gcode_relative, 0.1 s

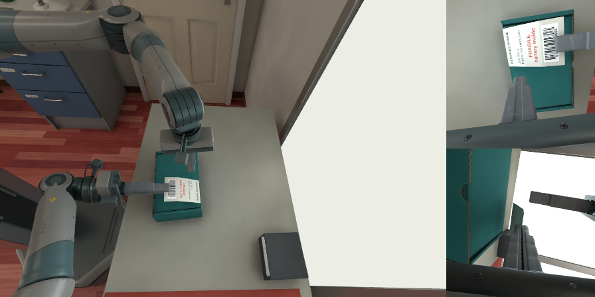R 613 -37 142, 97 12 -21, 21 3 98, 0. L 683 31 150, 0 0 -100, -99 -12 0, 0. Base. Camera 735 -272 713, 8 55 -83, 100 -2 8

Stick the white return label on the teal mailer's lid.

T1 G91 G1 X-5.5 Y9.9 Z-9.6 A0.0 B0.0 C0.0 S0.0
